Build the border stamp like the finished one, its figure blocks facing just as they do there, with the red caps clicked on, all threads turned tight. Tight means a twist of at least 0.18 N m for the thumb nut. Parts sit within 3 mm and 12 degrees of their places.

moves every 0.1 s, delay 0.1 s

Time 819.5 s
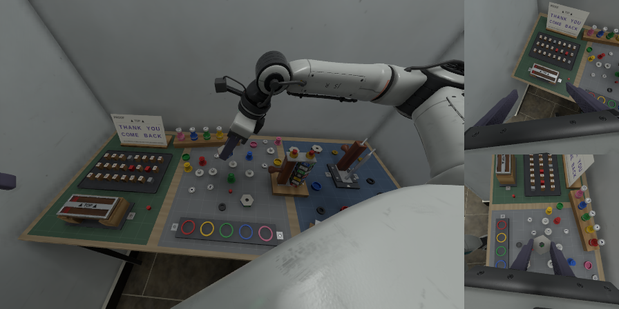C548 R497591331463592512530500595043e596535314 L389558274484593534590500543128e375513182 E475548

R561487502499516499500
R562488503499516499500
R562489502499516499500
R562490502500516499500
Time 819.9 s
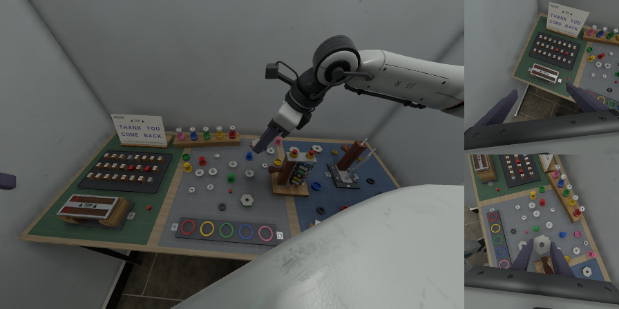C548 R524584332467592520552500585043e617534297 L389558274484593534590500543128e375513182 E475548

R562491503500515499500
R561492502499515500500
R562493502499515500500e517508452 Le500500501
R562495502500514499500e513510454
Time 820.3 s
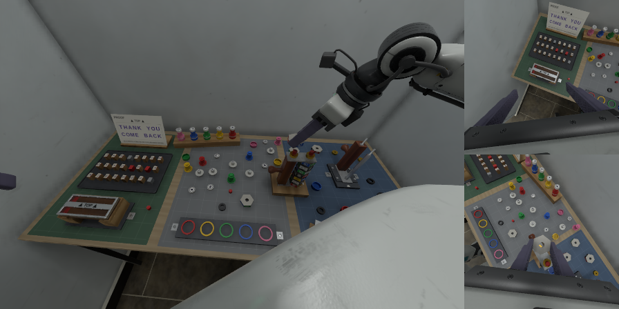C548 R551580333473593527571500571043e630535274 L389558274484593534590500543128e375513182 E475548

R562496502500513499500e509509457
R562497502500512499500e505507462
R561499503500511499500e503505466
R561502503500510499500e501504471
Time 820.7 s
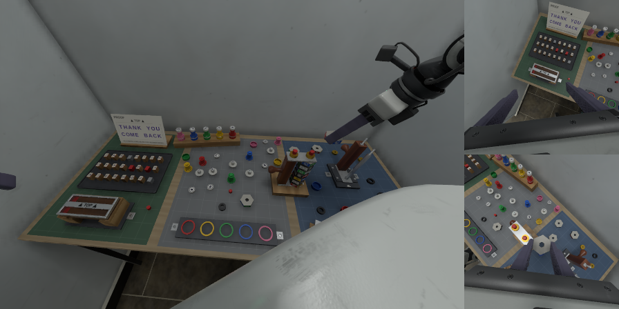C548 R579578334479592531583500555043e634540255 L389558274484593534590500543128e375513182 E475548

R561505502500508499500e500505474
R559511502500506499500e499505480
R554516502e499502484
R538519501e499503489
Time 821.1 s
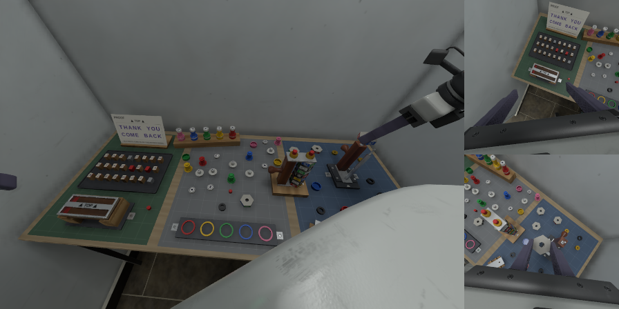C548 R606581335483593534590500545043e634542243 L389559274484593534590500543128e375513182 E475548

R521520500
R509513501
hold
hold
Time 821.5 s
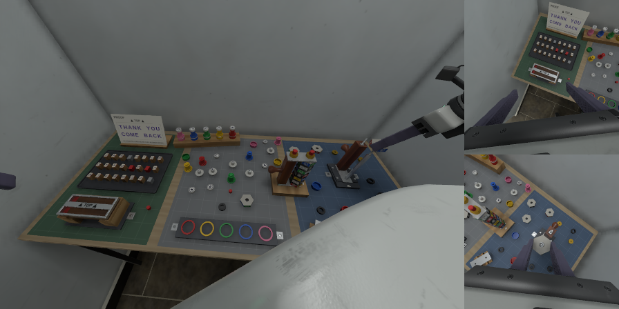C548 R617588336484593534590500544043e634543240 L389558274484593534590500543128e375513182 E475548

hold
hold
R499507499
R499514499499501501500
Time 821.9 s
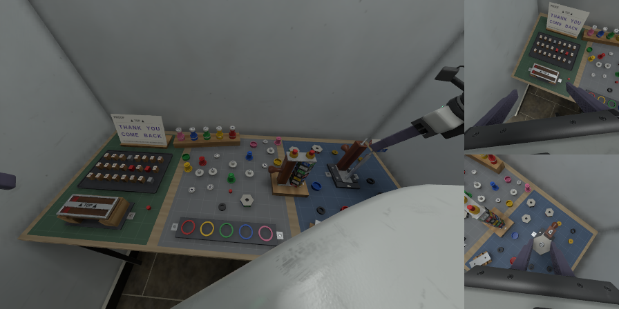C548 R617588336484593534590500544043e634542240 L389558274484593534590500543128e375513182 E475548

R499518499
R500519500500500500500
R500517500
R500516500e499506498
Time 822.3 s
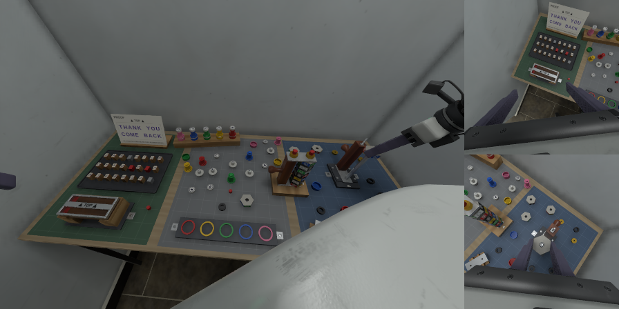C548 R617596335484593533590500543043e634543239 L389558274484593534590500543128e375513182 E475548

R500525500
R499537500
R499550500e500505500
R499558500e500508504
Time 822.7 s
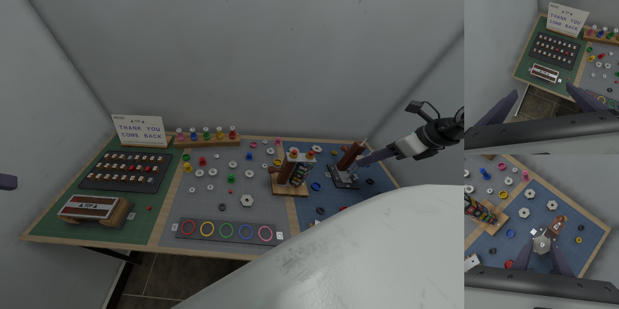C548 R617610336484593533590500543043e633545238 L389559274484593534590500543128e375513182 E475548

R499553500e500507506
R499541499e500505507
R499527499e500504505
R499516500e500503504
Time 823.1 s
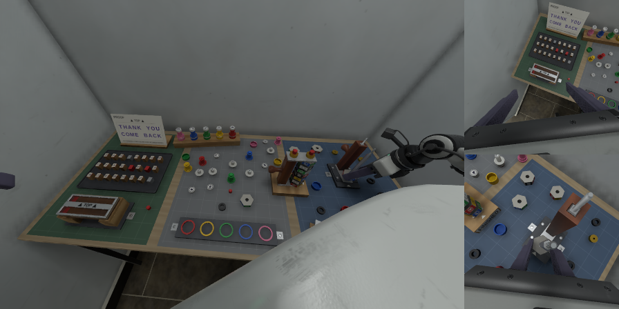C548 R617631335484593534590500543043e633547240 L389558274484593534590500543128e375513182 E475548

R499507500e500501502
hold
hold
hold
R499500499500500500512
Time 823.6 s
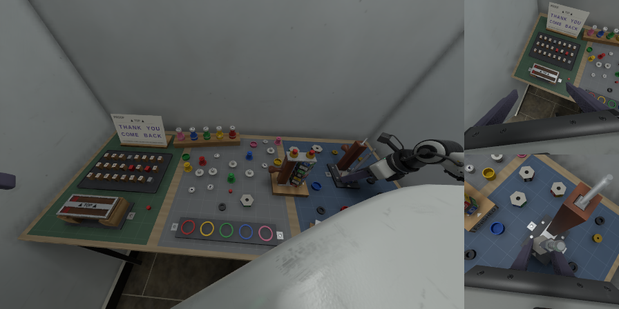C548 R617634336484593534590500543043e633548242 L389558274484593534590500543128e375513182 E475548

hold
hold
hold
R502498499
